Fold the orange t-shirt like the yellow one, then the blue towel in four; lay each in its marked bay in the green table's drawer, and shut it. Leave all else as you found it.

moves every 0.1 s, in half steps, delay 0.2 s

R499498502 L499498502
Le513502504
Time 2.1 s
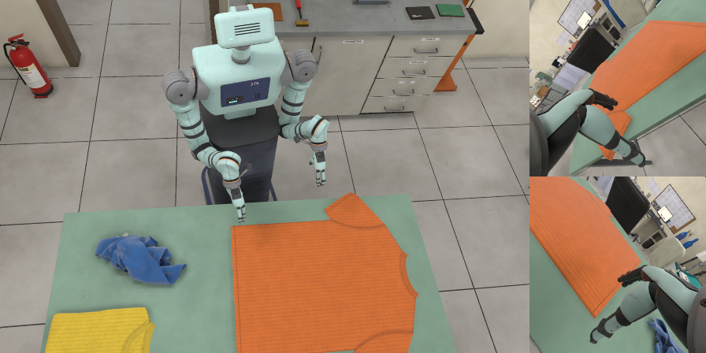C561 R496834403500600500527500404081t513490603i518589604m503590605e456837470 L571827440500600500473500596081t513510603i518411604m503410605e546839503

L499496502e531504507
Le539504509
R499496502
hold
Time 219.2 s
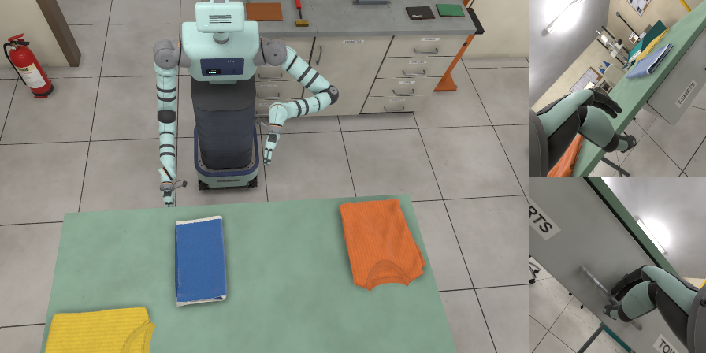C561 R419904424507564424506423436016t513525605i518554605m504553606e405872541 L525847467494591458514542590044t513489604i517432605m503432605e593829545

Rt500505500i500496500m500494500
Rt500500499i500496500m500494500
Rt500499499i500495500m500494499
Ri500495500
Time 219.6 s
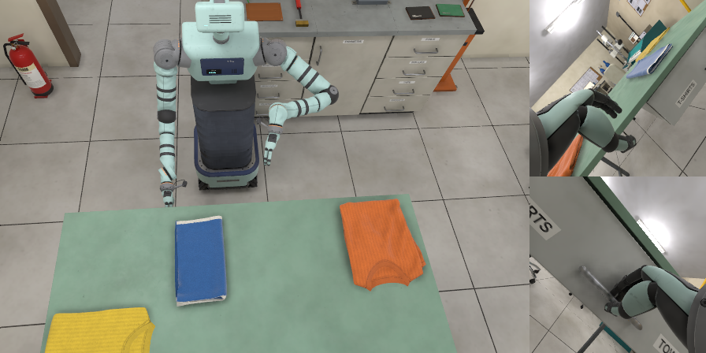C561 R419904424507564424506423436007t513528605i518550605m504546606e405872541 L525847467494591458514542590044t513489604i517432605m503432605e593829545

Ri500495500
Ri500495500m500499500
Rt501514496i499492497m500495498
Rt503527488i499484491m501491495
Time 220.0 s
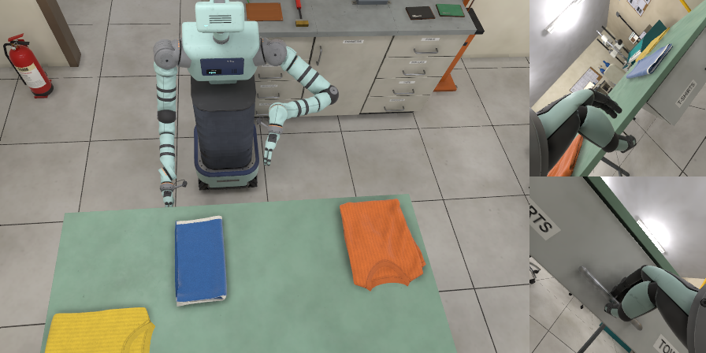C561 R419904423507564424506423436005t513526604i518544606m503543605e405872541 L525847467494591458514542590044t513489604i517432605m503432605e593829545

Rt505536480i498479486m501487492
Rt505533481m501488492
Ri499480487m500489493
Ri499482489m500491495
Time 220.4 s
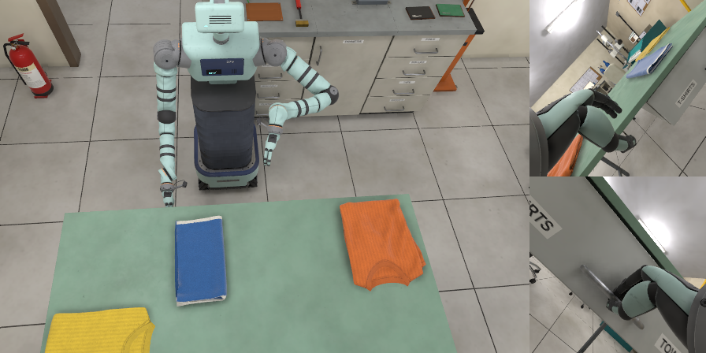C561 R419905423507565424506424436000t513533602i517540603m504538603e406872541 L525847466494591459514542590044t513489604i517432605m503432605e593829545

Rt504530482i498481489
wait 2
R499490514
R498494524
R497494532t504531482i498480488m500490494
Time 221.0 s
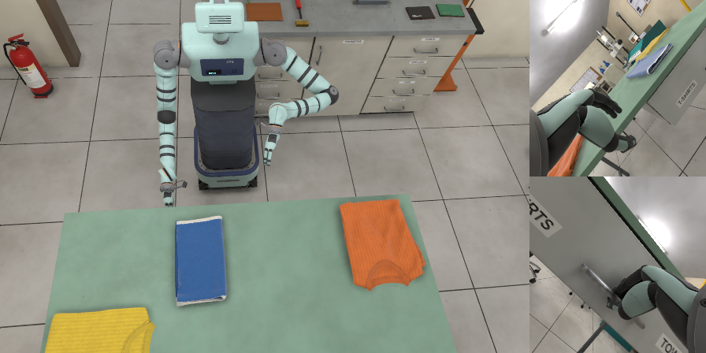C561 R419905423507564424506423436000t513533602i518540604m504537603e405872542 L524847466494591459514542590044t513489604i517432605m503432605e594829545

R497496536
R497494538
R497494540i498478487
R496494542
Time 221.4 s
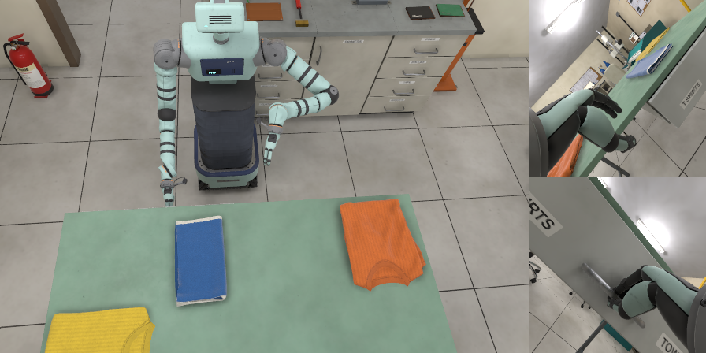C561 R418905430507564424506423436000t513535602i517541604m504537604e405874549 L525847467494591458514542590044t513489604i517432605m503432605e593829545

R496494546 L500496504
R496494550
R495494552
R495494552i498477486m501490494
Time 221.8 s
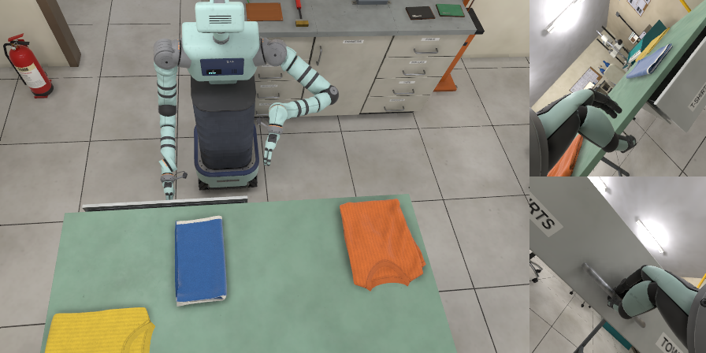C561 R417905438507564424506423436000t513535602i517541604m504537604e404876558 L525847467494591459514542590044t513489604i517432605m503432605e594829545

R493494554
R493494556
R495494556
R495494556
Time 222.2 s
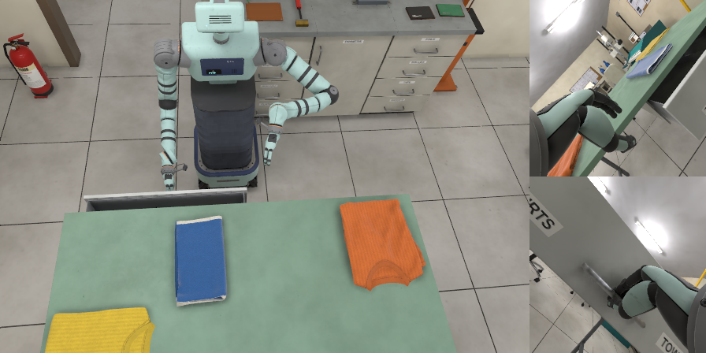C561 R416905449507564424506424436000t513535602i517540604m504536604e403877570 L525847467494591459514542590044t513489604i517432605m503432605e594829545

R493494558
R493494558
R493494558
R493494556
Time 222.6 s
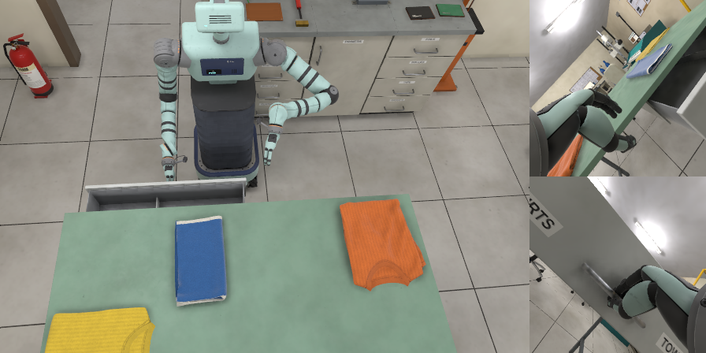C561 R415905461507564424506424436000t513535602i517540604m503536604e402876581 L525847467494591459514542590044t513489604i517432605m503432605e594829545

R493494556
R493494554
R493494552
R494494550
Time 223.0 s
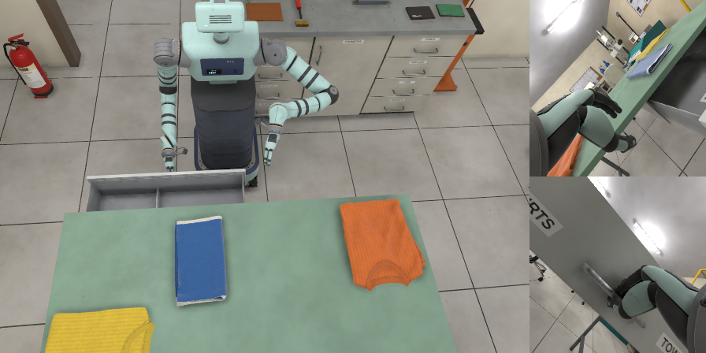C561 R414905473507564424506423436000t513535602i517540604m503536604e401874592 L525847467494591459514542590044t513489604i517432605m503432605e593829545

R494494548
R494494546
R494494542
R495494540
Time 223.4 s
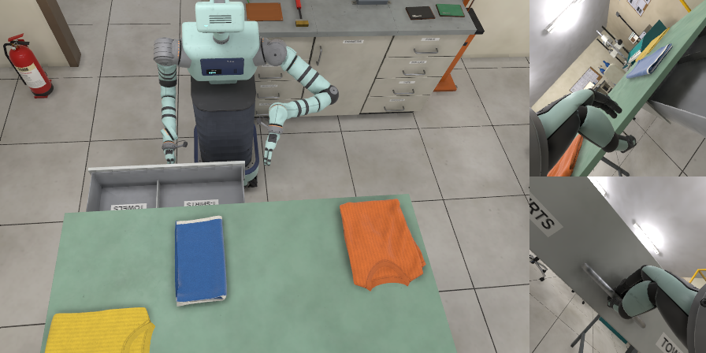C561 R413905483507564424506423436000t513535602i517540604m503536604e400871601 L525847467494591459514542590044t513489604i517432605m503432605e593829545

R495494536
R495494534
R496494528
R496494518
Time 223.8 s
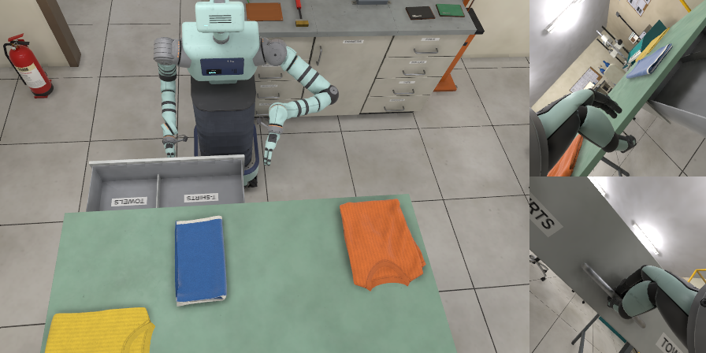C561 R413905490507564424506423436000t513535602i517540604m503536604e399868607 L525847467494591459514542590044t513489604i517432605m503432605e593829545

hold
hold
hold
R495494514
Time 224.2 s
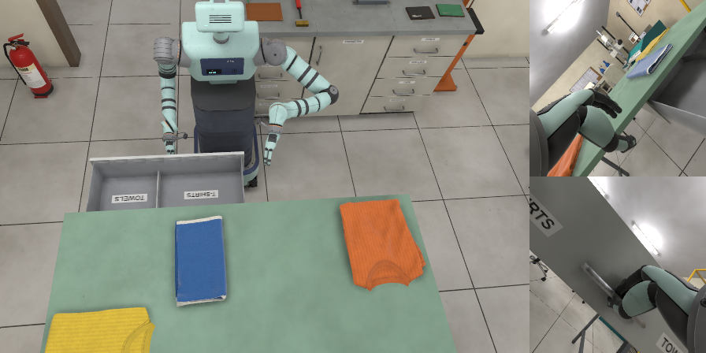C561 R413905493507564424506423436000t513535602i517540604m504536603e399867608 L525847467494591459514542590044t513489604i517432605m503432605e593829545

R494494522
R496494528
R495494532
R493494536
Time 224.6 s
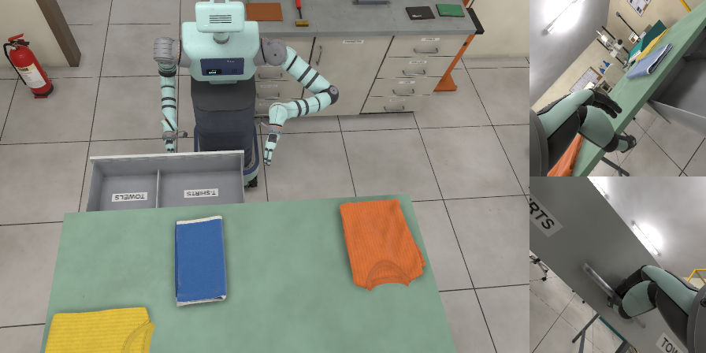C561 R412905496507564424506423436000t513535602i517540604m504536604e399866611 L525847467494591459514542590044t513489604i517432605m503432605e593829545

R493494538
R495494540
R495494540
R493494540
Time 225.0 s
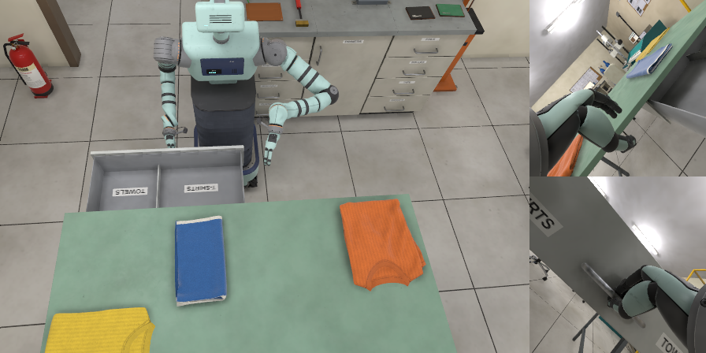C561 R412905503507564424506423436000t513534602i517540604m504536604e398862616 L525847467494591459514542590044t513489604i517432605m503432605e593829545

R493494538
R493494536
R493494534
R493494530
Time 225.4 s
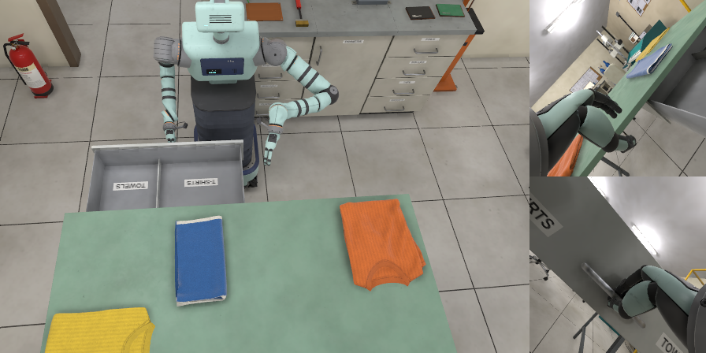C561 R411905511507564424506423436000t513535602i517540604m504536603e398858621 L525847467493591459514542590044t513489604i517432605m503432605e593829545

R494494524
R495494516
hold
hold
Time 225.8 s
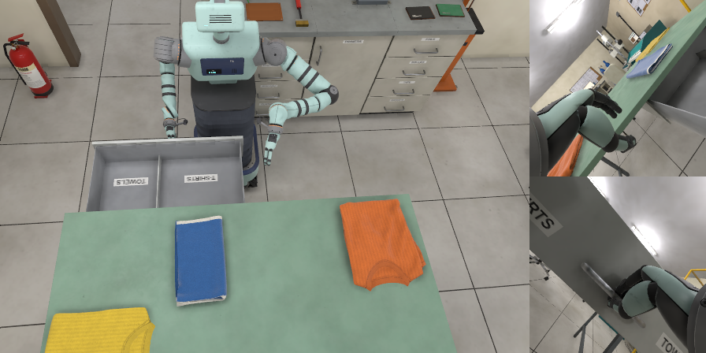C561 R410905515507564424506423436000t513534602i517540604m504536603e398856624 L525847467494591458514542590044t513489604i517432605m503432605e593829545

hold
R495494510
R494494518
R494494524
R494494526
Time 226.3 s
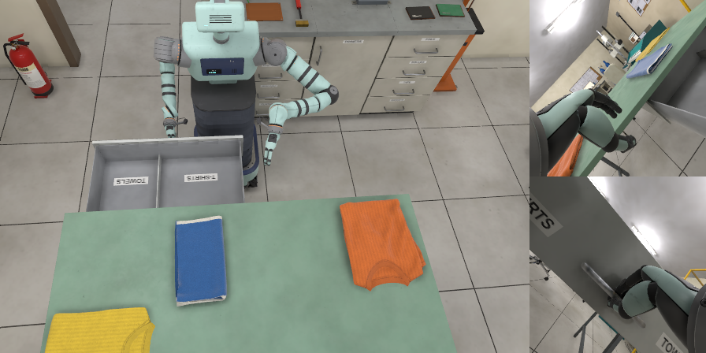C561 R410905517507564424506423436000t513535602i517540604m504536603e398855625 L525847467493591459514542590044t513489604i517432605m503432605e593829545

R494494526t503530483i497477486
R494494522
R495494514
hold
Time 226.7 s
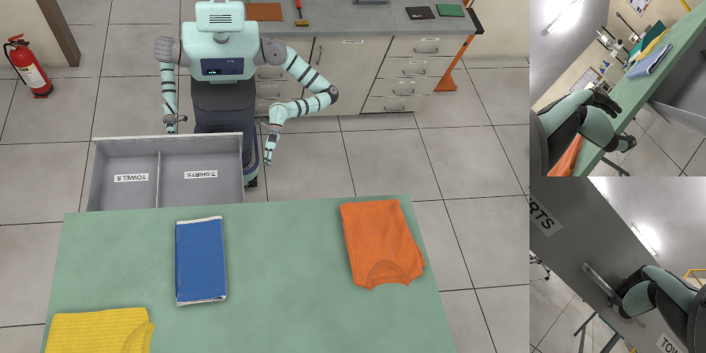C561 R410905521507564424506423436000t513534602i518540604m504535603e397852627 L525847467494591458514542590044t513489604i517432605m503432605e593829545

Rt504532482
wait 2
R495494510
R494494518
R494494524
R494494526
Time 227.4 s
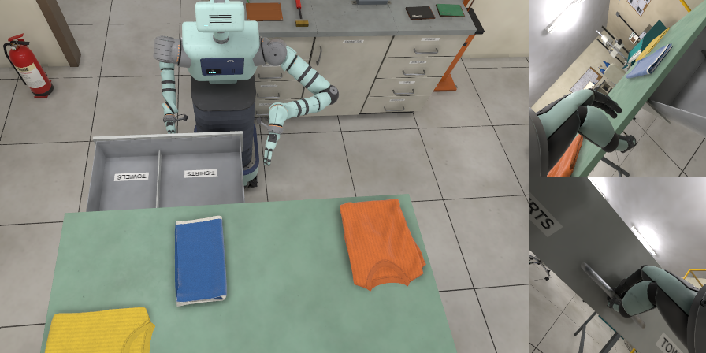C561 R410905522507564424506423436000t513534603i518540604m504536603e397851628 L525847467494591459514542590044t513489604i517432605m503432605e593829545

R494494526
R494494522
R495494514
hold
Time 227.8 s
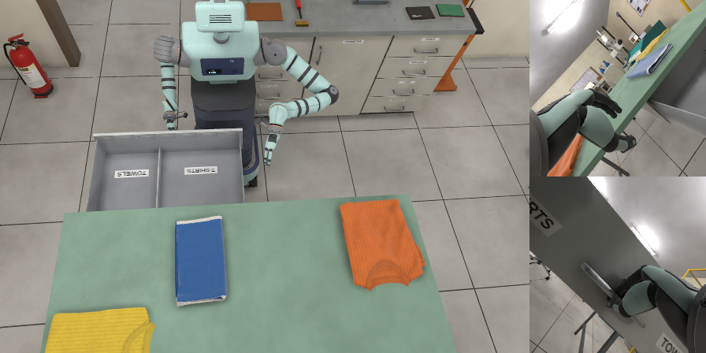C561 R409905527507564424506423436000t513534603i518540604m504535603e397848631 L525847467494591458514542590044t513489604i517432605m503432605e593829545

hold
R495494510
R495494516
R494494522
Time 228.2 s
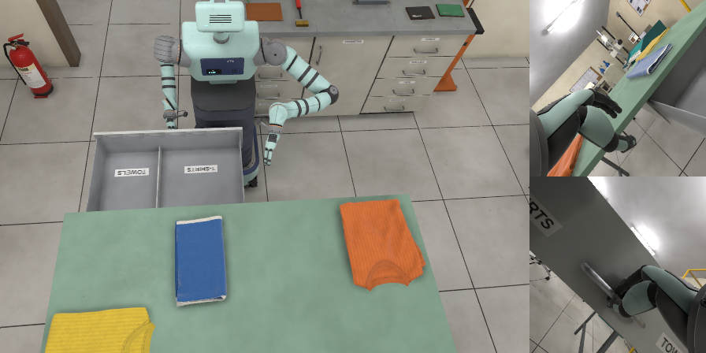C561 R409905528507564424506423436000t513534603i518540604m504536603e397848631 L525847467494591459514542590044t513489604i517432605m503432605e593829545

R494494522
R494496522t505533479i497477486m501490493
R494494524
R494494524
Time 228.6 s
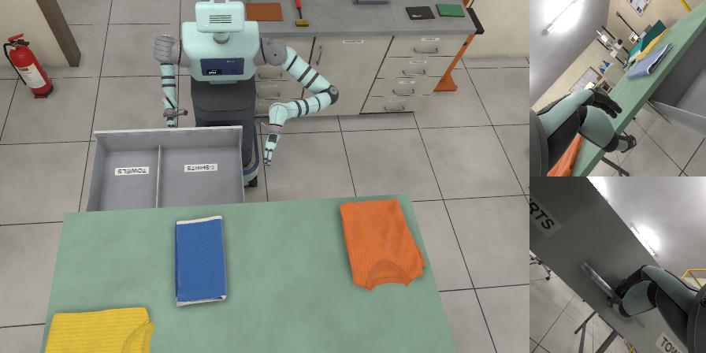C561 R409906530507564423506423436000t513536603i518542605m503537604e397847632 L525847466494591459514542590044t513489604i517432605m503432605e593829545

hold
hold
hold
R497488510
R498486502t503524486i498479489m501490494
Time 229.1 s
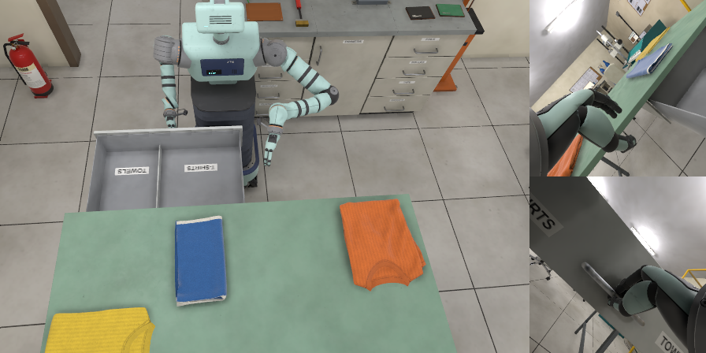C561 R409906530507564424506423436000t513537603i518543606m504538605e397846632 L525847466494591459514542590044t513489604i517432605m503432605e594829545

R496486502t501509496i499493497m500497498
Rt500501500i500502501m500502501
R497488506t500501500i501503501m500503501
Rt500501499i500504500m500503500
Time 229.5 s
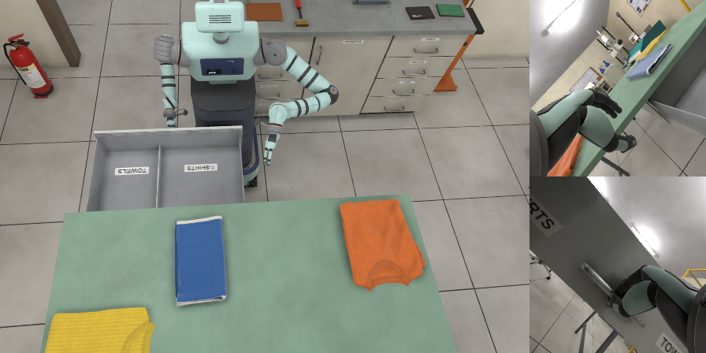C561 R409905530507564424506423436000t513533603i517542605m504537604e397847632 L525847467494591458514542590044t513489604i517432605m503432605e593829545

Rt500502498i500505500m500503499
Rt500499498i500510500m500508500
Rt499492499i500516498m500520501
Rt499486500i500515498m501517499
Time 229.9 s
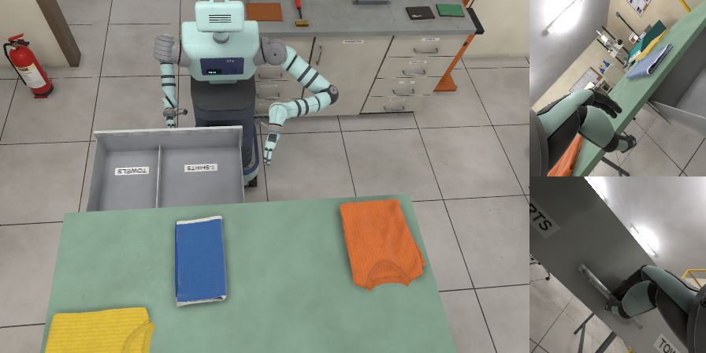C561 R409904530507564424506423436002t514529604i518545606m504542605e397846633 L524847467494591458514542590044t513489604i517432605m503432605e593829545

Rt499485500i500509499m500513500
Rt500493501m500504500
Rt500501501
hold
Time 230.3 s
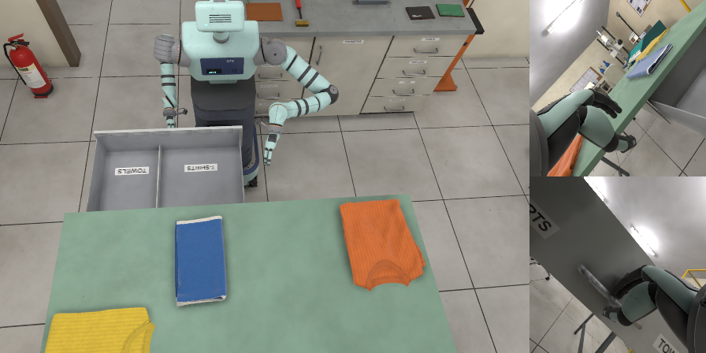C561 R409904530507564424506423436031t513516604i518560605m504560605e397846633 L525847467494591458514542590044t513489604i517432605m503432605e593829545

hold
R498496502
R497492508
R499486516
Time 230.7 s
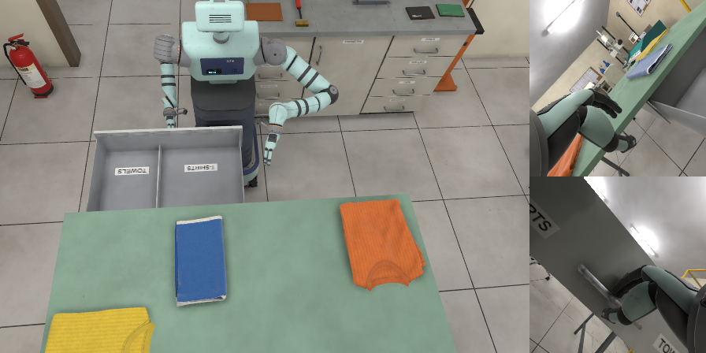C561 R409904530507564424506423436029t513518605i518560605m504560606e397846633 L525847467494591458514542590044t513489604i517432605m503432605e593829545

R498480522
R498476526m500501500
R498476526t500499500
R496478526i500501500
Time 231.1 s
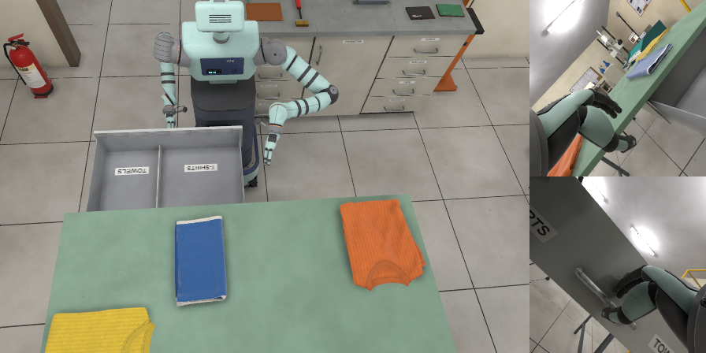C561 R408901534507564424506423436029t513519605i518560605m504560606e397841636 L525847467494591458514542590044t513489604i517432605m503432605e593829545

R496480522
R498484518
R499490510
hold
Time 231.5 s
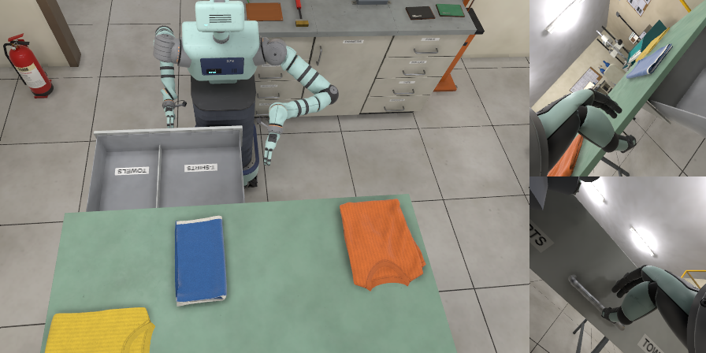C561 R408897539507564424506424436030t513518605i518561605m504561606e397836639 L525847467494591458514542590044t513489604i517432605m503432605e593829545

hold
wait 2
R498498504
R498500504
hold
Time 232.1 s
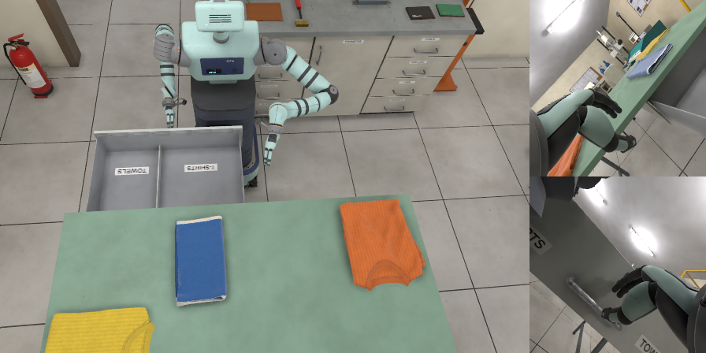C561 R408896540507564424506423436030t513518605i518561605m504561606e397835640 L525847467494591458514542590044t513489604i517432605m503432605e593829545

hold
hold
B499502500
B499509500
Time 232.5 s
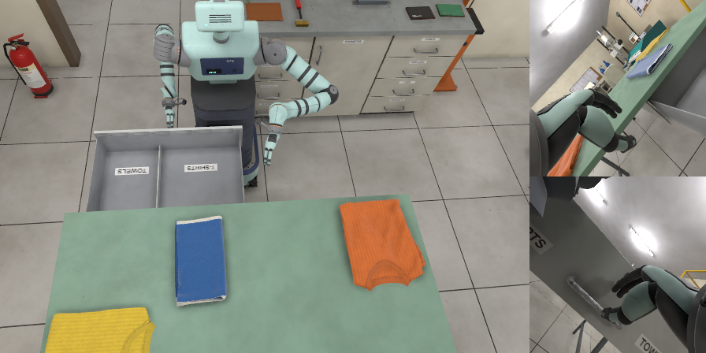C561 R408896540507564424506423436030t513518605i518561605m504561606e396835640 L525847467494591458514542590044t513489604i517432605m503432605e593829545

B499518500
R506494503500500500500 L506498503500500502500 B499528500
B498537500
B497544500
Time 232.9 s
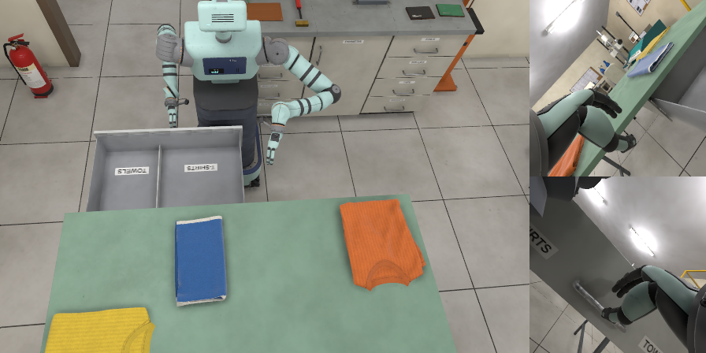C561 R415896541507564424506423436030t513518605i518561605m504561606e404835641 L531847468494591459514542590044t513489604i517432605m503432605e601829546

B497551500
R500498502 B498557500
B497561501
B497565501
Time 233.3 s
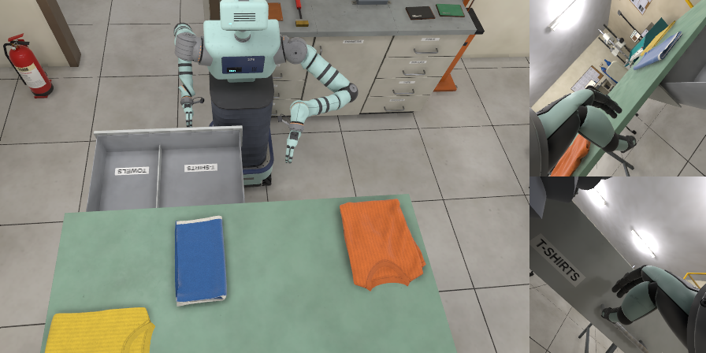C561 R437896545507564424506423436030t513518605i518561605m504561606e426835644 L554847471493591458514542590044t513489604i517432605m503432605e623829549

B497566500
B497566500
B497565500
B497563500
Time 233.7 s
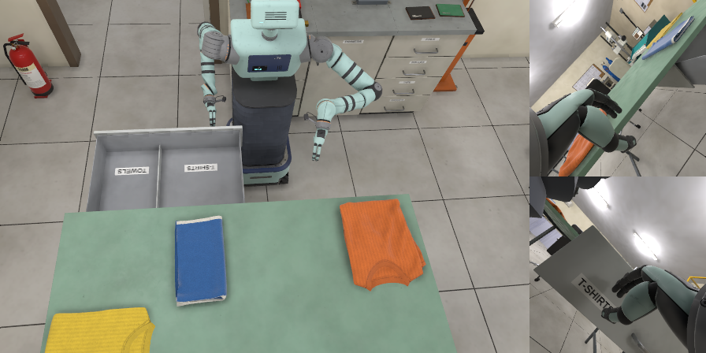C561 R467896549507564424506423436030t513518605i518561605m504561606e455835648 L583847476493591458514542590044t513489604i517432605m503432605e652829554

B497559500
B497554500
B497546500
B498539500
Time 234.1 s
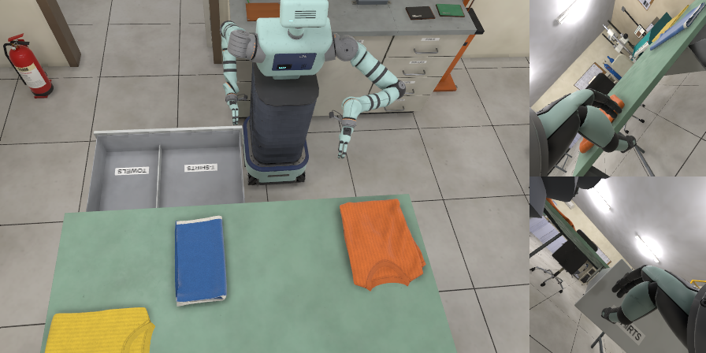C561 R493896552507564424506423436030t513518605i518561605m504561606e481835652 L610847479493591458514542590044t513489604i517432605m503432605e678829558

L494496501 B499531500
B499522500
B499513500
B501506500
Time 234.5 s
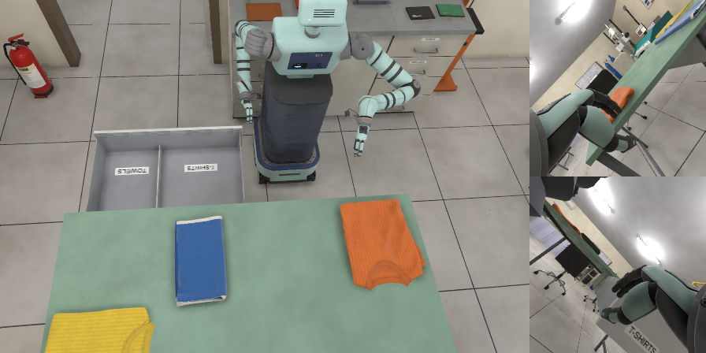C561 R507896554507564424506423436030t513518605i518561605m504561606e495835654 L624847481493591459514542590044t513489604i517432605m503432605e692829559

B505509500
B511520500
B517532500
B522541500
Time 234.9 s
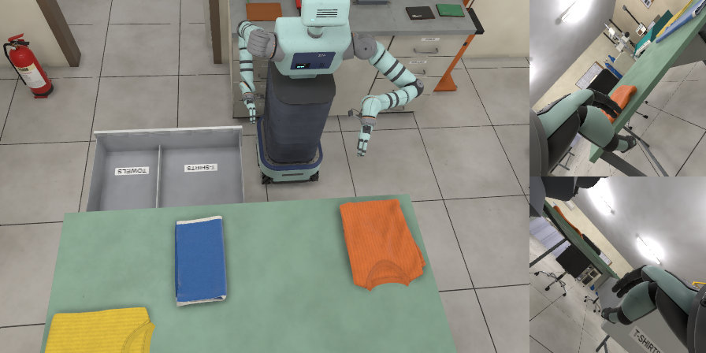C561 R511897553508564424506423436030t513518605i518561605m504561606e501835652 L628846480494591458514542590044t513489604i517432605m504432605e698829558

B526548500
B527551499
B527551499
B526548500
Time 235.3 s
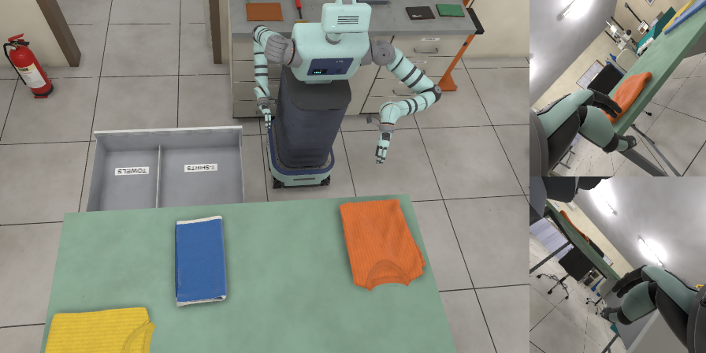C561 R534896544507564424506423436030t513518605i518561605m504561606e523835643 L651847471493591459514542590044t513489604i517432605m503432605e720829549

B523543500
B518535500
B513524500
B506511500
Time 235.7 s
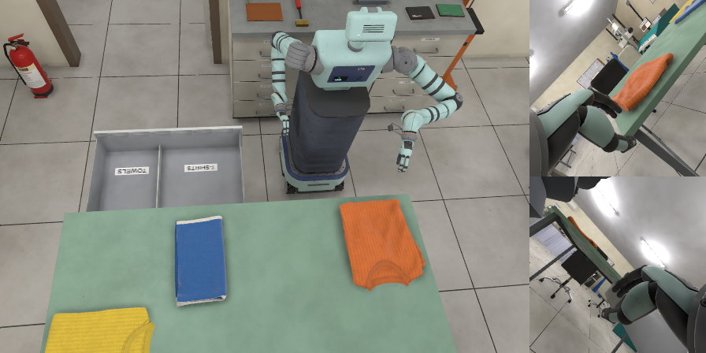C561 R555896535507564424506424436030t513518605i518561605m504561606e543835635 L672848462493591459514542590044t513489604i517432605m503432605e740829541

hold
hold
hold
hold
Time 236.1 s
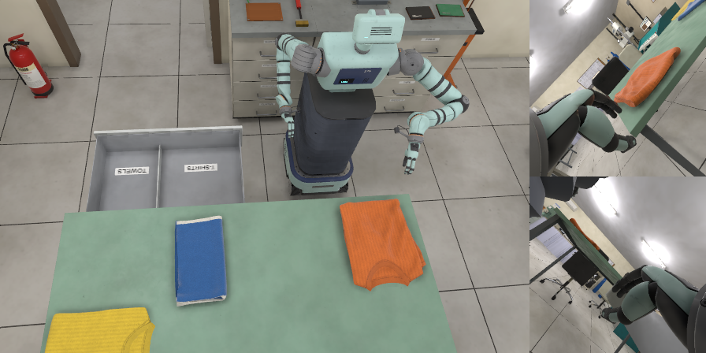C561 R556896535507564424506423436030t513518605i518561605m504561606e546835634 L673847461493591458514542590044t513489604i517432605m503432605e743829539

hold
hold
hold
hold
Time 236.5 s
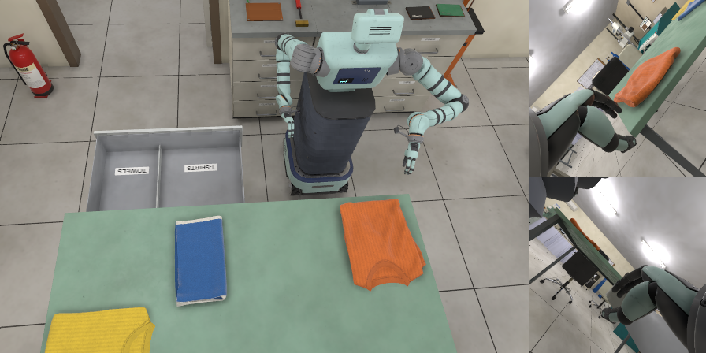C561 R557896534507564424506423436030t513518605i518561605m504561606e546835634 L674847461493591459514542590044t513489604i517432605m503432605e743829539

hold
R503494484502500500500 L498498498
R507490466t500499500i500501500m500501500 L495498494502498500500
R510486457504500500500 L493498491
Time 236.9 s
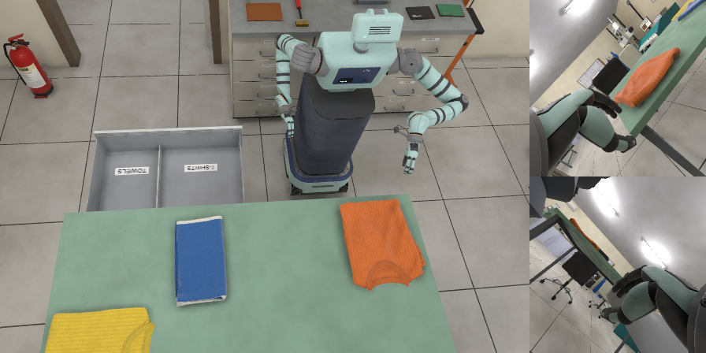C561 R557896533507565424506424436030t513518605i518561605m504561606e546836633 L674847461493591458514542590044t513489604i517432605m503432605e742829539

R512484453504500500500t500498500i500501500m500501500 L491498491502498500500t500501500
R512484449504500500500m500501500 L493498493502496500500
R515482445504500500500t500498500i500501500m500502500 L493498491502496500500i500499500m500499500
R517478441506500501500 L491498489502496498500
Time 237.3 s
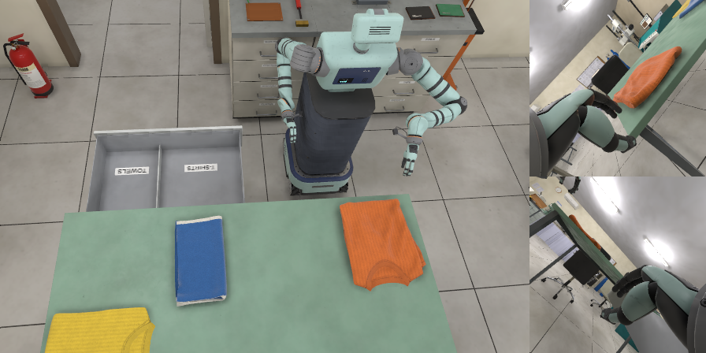C561 R560893522507567426506426433033t513517605i518562605m504562606e547842630 L672848459494592460512540591045t513489604i517432605m503432605e740830536

R519474439506500501500t500498500i500502500m500502500 L489498487502496498500
R519472437506500501500 L489498487502496500500
R522470434506500501500t500498500i500502500m500502500 L489498487502496500500t500501500
R524468432506500501500 L489498487502496500500
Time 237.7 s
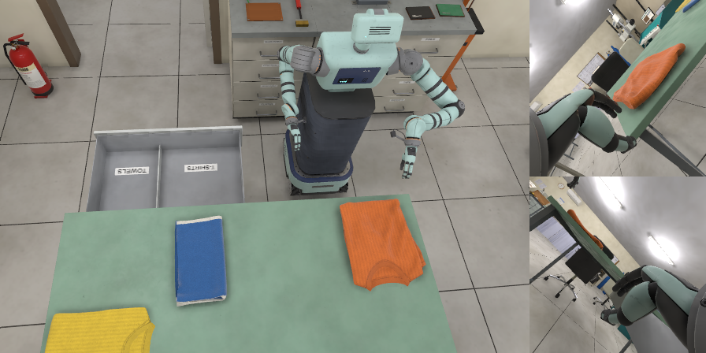C561 R564889508506570429507429430036t512515605i518564605m504564606e551851624 L670848455496592462509538592046t513490604i518431605m503431605e737832532

R526466432506500499500t500498500i500502500 L489498485502496500500i500499500m500499500
R526464432508500501500m500501500 L489498485504496500500
R528460432510500501500t500498500i500502500m500502500 L489498485504494500500
R532454435512500501500e527552416 L489498485502494498500
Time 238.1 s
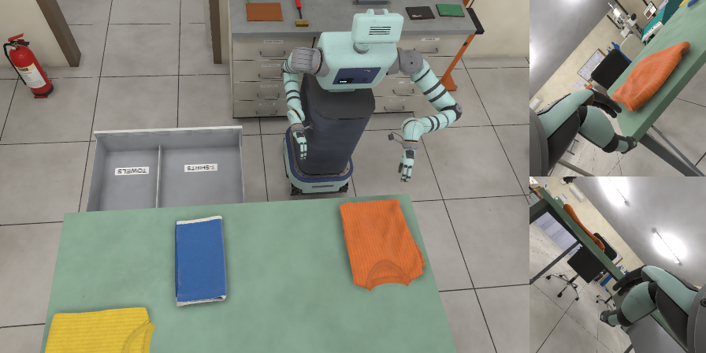C561 R570882492506574433507433426040t512513605i518565605m504566606e558863611 L668848452496593464506536593047t513490604i518431605m503431605e733832528

R534448435516500501500t500498500i500502500e507550400 L487498485502496498500t500501500
R534442437516500501500m500501500e494546385 L485498485504496500500
R535440439516500501500t500498500i500502500m500502500e491538373 L487498485504494500500i500499500m500499500
R537442441516500501500e492528363 L487498485502494500500
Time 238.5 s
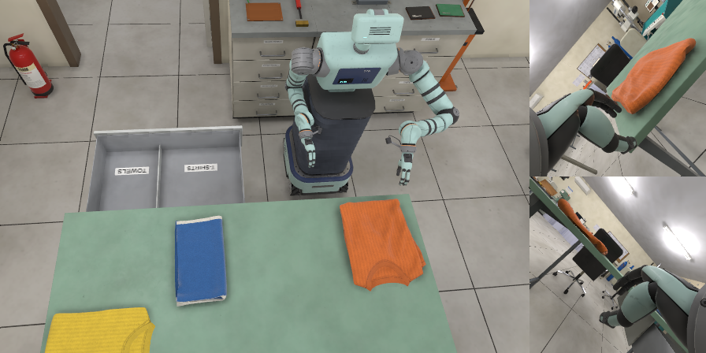C561 R578871477506581442507441419043t512511605i518567605m504567606e561874590 L666849448498594467502533594048t513491604i518430605m503430605e728833523

R537442441514500501500t501498500i500502500m500502500e494514359 L489498483502496500500t500501500
R537448439514500503500i500502500e502502360 L489498485502496500500
R537456441516500503500t500498500i500502500m500502500e510490366 L489498485502494498500
R535464443514500501500t500498500e508480380 L489498487504496498500
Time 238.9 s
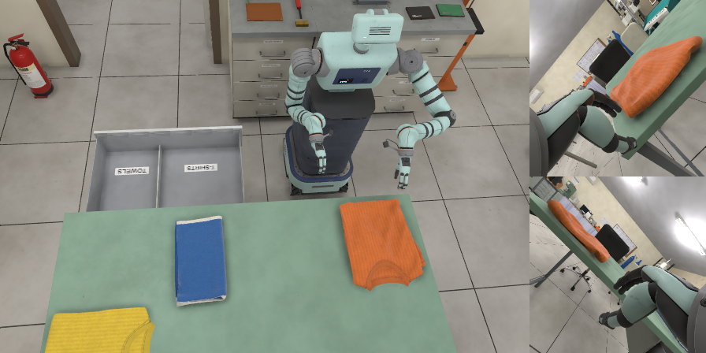C561 R586860463505587451508451413047t513510605i518569605m504569606e560877559 L663849444500595469499531595049t512492604i518430605m503430605e724833519

R535470443514500501500i500501500e503472392 L489496487504496500500i500499500m500499500
R535474443514498501500e499466400 L491498487502496500500
R533478445512498501500i500501500e496462409 L491498489502496500500
R531482446510500501500e489460417 L491498491502496500500
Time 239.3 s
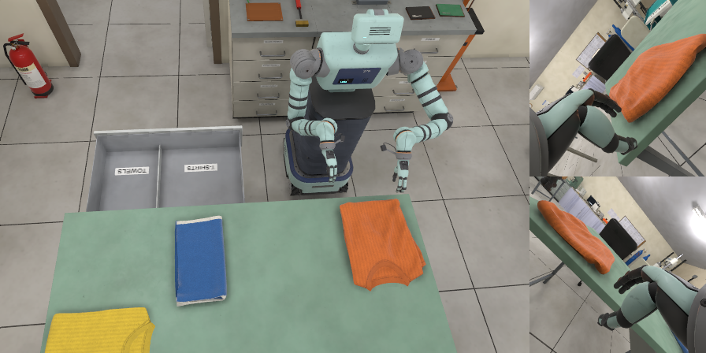C561 R595854450504592462508462408050t513508605i518571605m504571606e561872534 L661850440501596472496528596050t512492604i518429605m503429605e720833516

R529484448510500501500e487456423 L491498489t500501500
R526488454510500501500e490456435 L493498491502496500500
R524490458508500501500t500499500m500501500e495460445 L493496493
R523492462506500499500e504466456 L495496494500498500500
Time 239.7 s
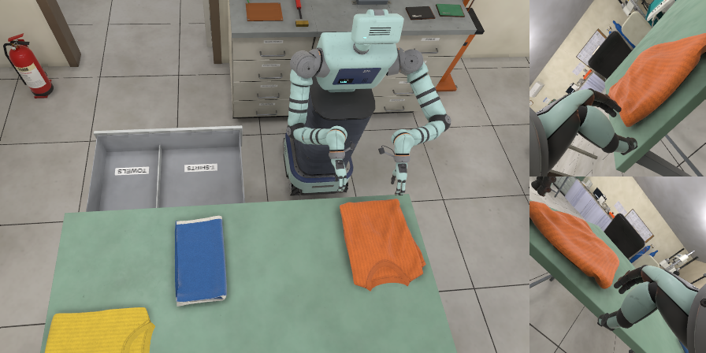C561 R601851438502595470509470405051t513508605i518571605m504571606e560862517 L659850438502596474493526596051t512492604i518429605m503429605e716833514

R519494468506500499500 L495498494500498500500
R512496483
hold
hold
